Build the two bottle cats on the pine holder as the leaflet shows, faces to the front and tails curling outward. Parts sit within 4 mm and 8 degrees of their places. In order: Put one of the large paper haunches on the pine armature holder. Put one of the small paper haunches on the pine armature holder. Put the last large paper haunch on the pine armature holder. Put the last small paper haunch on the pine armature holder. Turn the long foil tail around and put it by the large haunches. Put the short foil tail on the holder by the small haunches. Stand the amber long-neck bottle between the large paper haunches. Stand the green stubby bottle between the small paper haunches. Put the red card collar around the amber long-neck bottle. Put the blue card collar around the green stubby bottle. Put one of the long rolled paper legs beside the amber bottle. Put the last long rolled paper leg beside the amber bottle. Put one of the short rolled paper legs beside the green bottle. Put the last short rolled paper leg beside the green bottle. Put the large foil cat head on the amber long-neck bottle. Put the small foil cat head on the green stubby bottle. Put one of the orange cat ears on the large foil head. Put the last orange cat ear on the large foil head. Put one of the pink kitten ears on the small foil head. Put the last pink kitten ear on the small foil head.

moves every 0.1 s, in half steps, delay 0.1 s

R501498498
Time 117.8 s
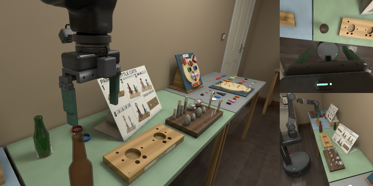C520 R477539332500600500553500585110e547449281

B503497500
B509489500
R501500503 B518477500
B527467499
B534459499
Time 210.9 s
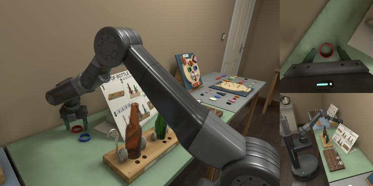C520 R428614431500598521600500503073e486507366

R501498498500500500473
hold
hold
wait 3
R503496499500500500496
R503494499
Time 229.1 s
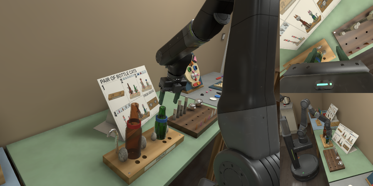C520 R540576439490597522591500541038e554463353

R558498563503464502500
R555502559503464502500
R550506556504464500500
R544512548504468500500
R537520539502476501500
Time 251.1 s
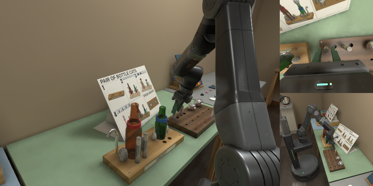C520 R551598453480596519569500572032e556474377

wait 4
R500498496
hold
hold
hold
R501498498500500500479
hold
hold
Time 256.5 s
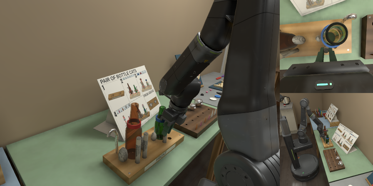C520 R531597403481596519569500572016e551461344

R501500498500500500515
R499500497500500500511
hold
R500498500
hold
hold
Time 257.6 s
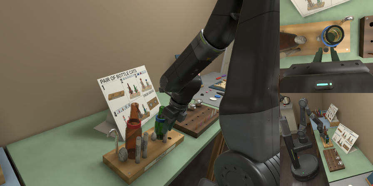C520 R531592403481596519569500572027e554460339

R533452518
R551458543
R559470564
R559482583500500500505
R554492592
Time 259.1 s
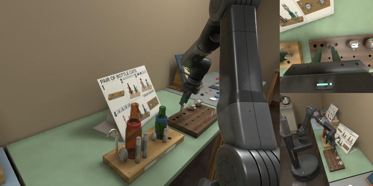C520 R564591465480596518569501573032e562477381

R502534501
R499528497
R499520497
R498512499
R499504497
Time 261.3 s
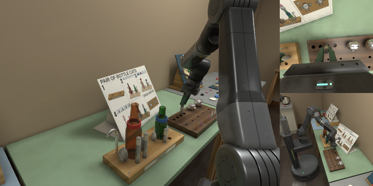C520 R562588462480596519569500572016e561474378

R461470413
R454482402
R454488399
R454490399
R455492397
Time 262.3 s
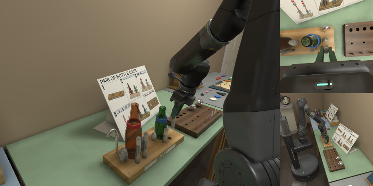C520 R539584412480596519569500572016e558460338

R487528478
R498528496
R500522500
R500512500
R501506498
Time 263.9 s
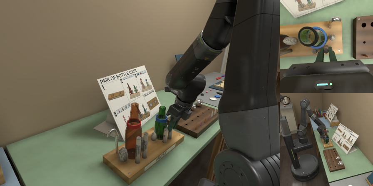C520 R538597410480596519569501573016e553462348

R499506497
hold
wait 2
R500498500500500500515
R500498500500500500511
hold
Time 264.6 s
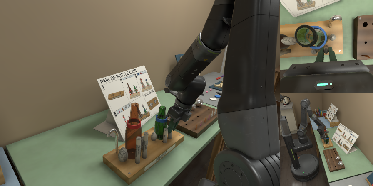C520 R538597410480596518569501573016e553462349

hold
hold
hold
R499496497
R499486497
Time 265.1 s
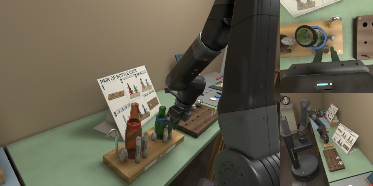C520 R538597410480596518569501572027e553462349

R501472498
R500460500
R508456507
R523458521498500499500
R537466539498500496500
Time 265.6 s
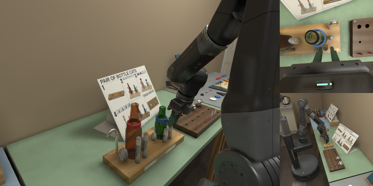C520 R540588411480596518569501573027e557460341

R546478556496500495500
R549488570494500494500
R553494579494500494500
R556498585497500493540
R558500589497500493540
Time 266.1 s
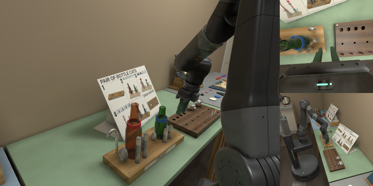C520 R555584433485598513569501573027e558464354

R558502589494500494540
R558504589494500494540
R560504590497500493530
R560502590497502493500
R560502590497502493500
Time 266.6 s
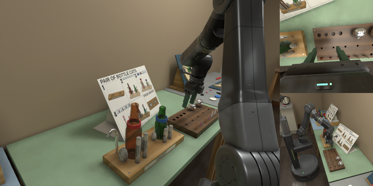C520 R570585458490599508569501572075e562473376

R558504589497500493500
R559506588497500493500
R559506588496500495500
R557506586496500495500
R555508583497500493500
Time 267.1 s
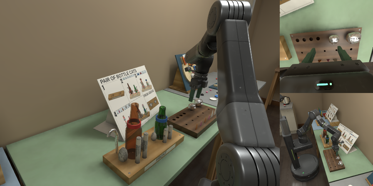C520 R586587482495600504569501572075e568488396

R552512576497500493500
R550514572497500493500
R543520564496500495500
R536526552498500496500
R526536534499500497500
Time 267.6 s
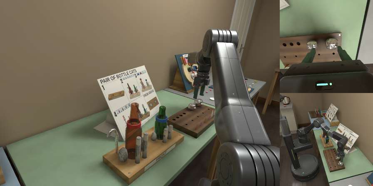C520 R598593500499600500569500572075e573508412

R512546514
R501548503
R498540499
R499528497
R501516498
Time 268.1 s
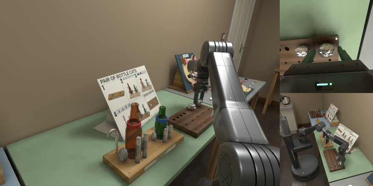C520 R598604501500600500569500572075e574515416

hold
R499500497
hold
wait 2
R499498497500500500476
hold
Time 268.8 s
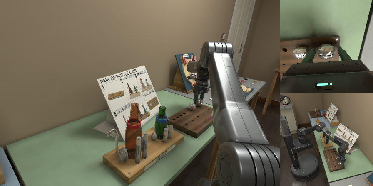C520 R598604501500600500569500572074e574515416

hold
hold
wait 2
R501494498500500500494
R501486498
R499472497
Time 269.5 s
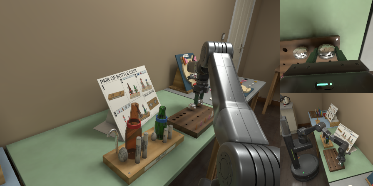C520 R598604501500600500569500572057e574515416

R499460497
R490450489
R477442472
R461438453
R450438437
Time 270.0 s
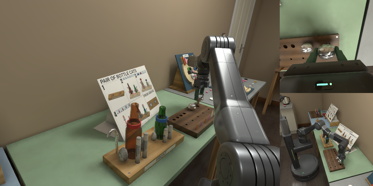C520 R595592497500600500569500572057e571504409

R440444429
R436448424
R435452423
R434454420
R431458421
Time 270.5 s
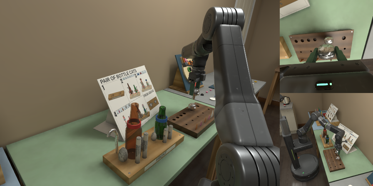C520 R579578478500600501569500572057e563483390

R432460419
R432462419
R432462419
R431462421
R431462421
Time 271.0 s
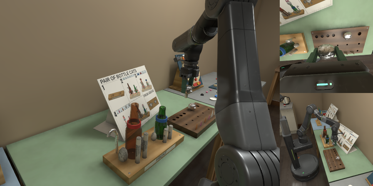C520 R559567454500600501569499572057e556470370

R431464418
R431464418
R430464420
R431462421
R432462419
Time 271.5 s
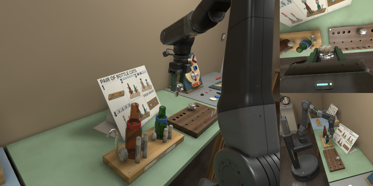C520 R541557433500600501569499572057e554462349

R431464418
R430464420
R430464420499500502500
R430464420
R430466420
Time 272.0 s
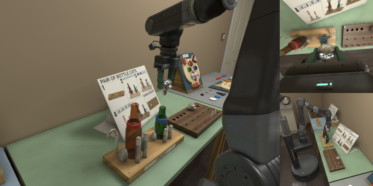C520 R524549414500600501569500572057e558459331

R430466420
R430466420
R431470421
R434474424
R442482434
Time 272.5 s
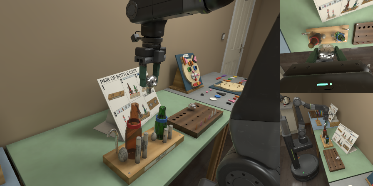C520 R504540390500600501569500572057e563458322

R452492448
R469504467
R485520486
R495526497
R500520500
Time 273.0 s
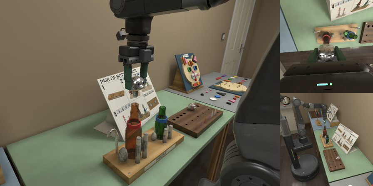C520 R497542382500600500569500572057e563458322

R500512500
R500506500
R500504500
hold
hold
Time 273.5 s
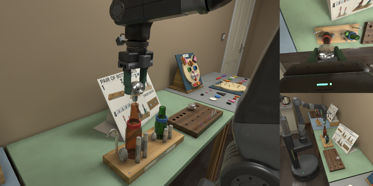C520 R497545382499600500569500572057e562458322

hold
hold
hold
R502500501
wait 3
R500506500
R500512500502500501500
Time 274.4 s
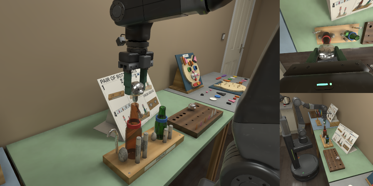C520 R497546383499600500569500572057e562458322

R501516498
R501518498
R500524500
R500528500
R500522500
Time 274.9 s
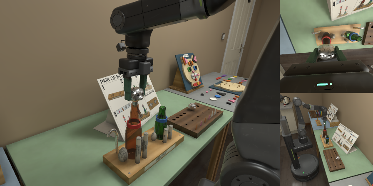C520 R497552383499600501569500572057e561458323

R501514498
R501508498
hold
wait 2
R500498500500500500515
hold
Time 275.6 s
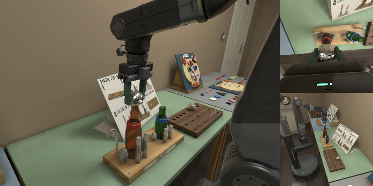C520 R497553383499600501569500572057e560458324

hold
hold
hold
hold
R501492498
R501480498
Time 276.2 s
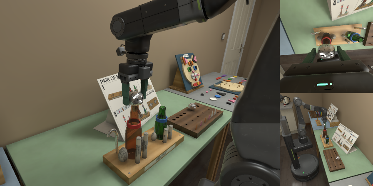C520 R497553382499600501569500572072e560458324

R500464500
R500448500
R508444510
R521456527
R540476550
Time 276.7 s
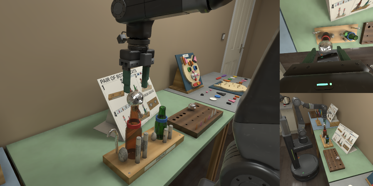C520 R499541385499600501569500572072e563458322

R559496569
R569514579
R570528580
R569538579500500500496
R570542578
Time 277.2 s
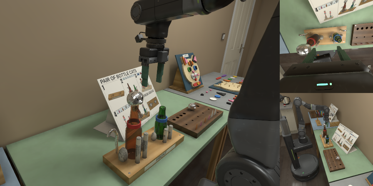C520 R516545405498600500569501572072e559458328

R569544579501500498500
R568546577501500498506
R566546576
R565546577
R567546578
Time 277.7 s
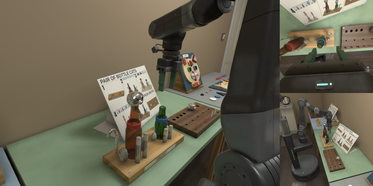C520 R534557426498600500569502572068e554461344

R568546577
R568544577
R565544577
R565544577501500498500
R568542577
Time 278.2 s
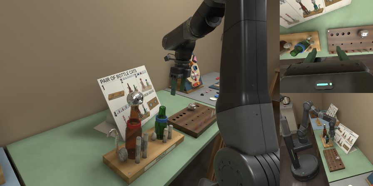C520 R553570449498600499569501572068e554468365

R568542577
R566542576
R566544576
R566544576
R565546575501500498500
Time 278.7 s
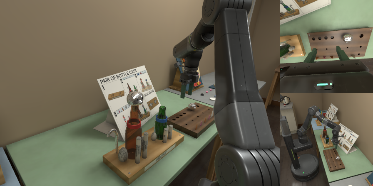C520 R570581468499600499569501572068e560480386

R563546573
R557552568
R550560556
R534562537
R514556516
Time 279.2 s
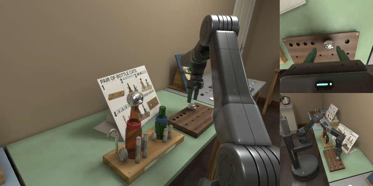C520 R584597485499600499569501572068e566496404

R502544501
R499534497
R499522497
R501514498
hold
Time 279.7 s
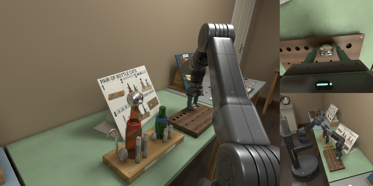C520 R584604485499600500569501572068e566500407

R499500497
R499498497
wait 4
R499498497
hold
R499496497
hold
hold
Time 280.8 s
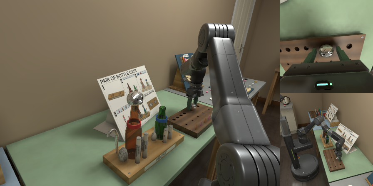C520 R584604485499600500569501572068e566500406

R499500497500500500475
hold
R501498498
hold
hold
hold
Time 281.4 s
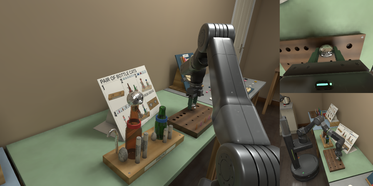C520 R584604485499600500569501572047e566500406

R499498497500500500494
R499490497
R499480497
R501466498
R496454495
R482438475
R464430452
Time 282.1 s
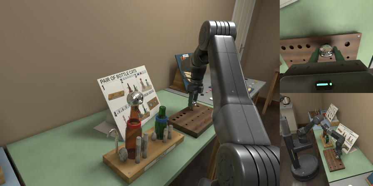C520 R583597484499600500569501572047e565494402

R449434434
R441446424
R437452419
R435452418
R435452418
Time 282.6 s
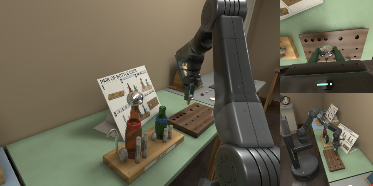C520 R568581466500600500569500572047e558477382

R435454418
R435454418
R435454418
R435454418
R435454418
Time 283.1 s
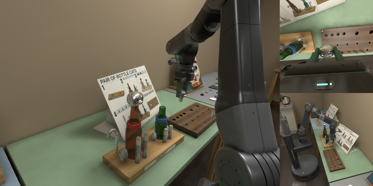C520 R550568442500600500569500572047e554466360

R436454417
R436454417
R435456418499500502500
R437460419
R445474429
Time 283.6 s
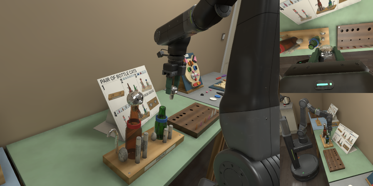C520 R533557420499600500569500572047e555460339

R456492445
R474512470
R490524489
R498526499
R500518500
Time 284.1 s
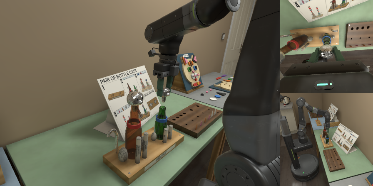C520 R527559413499600499569501572047e556459335

R500508500
R501504498
hold
hold
hold
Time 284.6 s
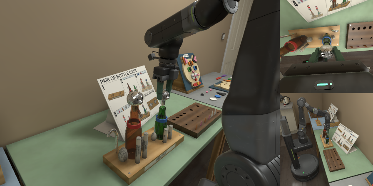C520 R527561413499600500569501572047e555460336

R500504500
R500512500
R501516498
R501518498
R500524500502500501500
R500528500
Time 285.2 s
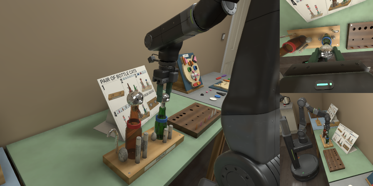C520 R527565413499600500569501572047e554460338

R501524498
R501514498
R499506497
hold
hold
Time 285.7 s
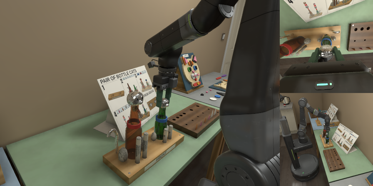C520 R527569413499600500569501572047e553460340

hold
R501500498500500500515
hold
hold
R500498500
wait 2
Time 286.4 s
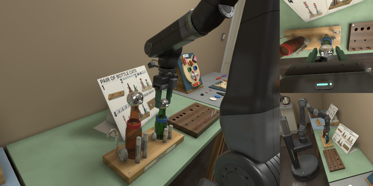C520 R527569413499600500569501572062e553460340

R501494498
R501482498
R499468497
R499454497
R512456500500492500500
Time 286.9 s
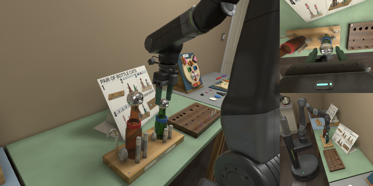C520 R527562413499600500569501573062e555460337

R530470504500480500500
R549490509500462500500
R561508511500444500500
R570528517500432500460
R574544521501430498460
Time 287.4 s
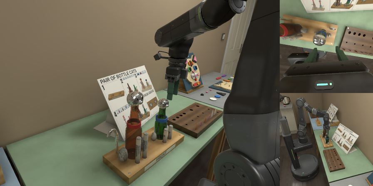C520 R540562416498600499535501594062e558459337

R573556526501428498460
R574564529501428498500
R576570530501430498500
R573574530501430498500
R569576528503428499472
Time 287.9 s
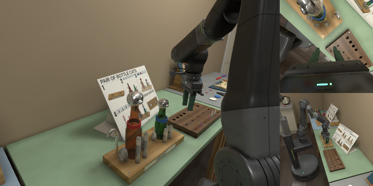C520 R560580424499600499471501596024e558463353

R563576527503428499500
R556572523503436499500
R548568522503452499500
R533558515501470498500
R514548504501486498500
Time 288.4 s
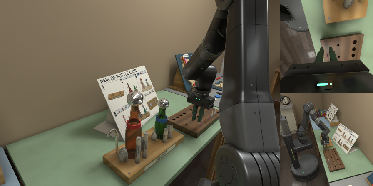C520 R574600431500600499428500569018e561470371

R501538498
R499530497
R500520500
R498512499
hold
